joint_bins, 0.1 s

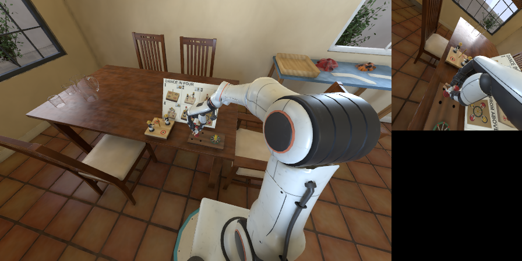R joints -19 15 107 29 57 -103, 531 300 903, -1 -1 -100, 17 99 -1, 11, tips 21 47 177, 34 79 178, 9 79 178, -14 58 89, -31 56 80. Torso joints 424. Camera 17 176 1487, 64 16 -76, 24 -97 0

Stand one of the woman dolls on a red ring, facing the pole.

122 125 131 128 114 151 0 128 128 128 128 128 128 128 128 128 128 128 128 128 128 128 128
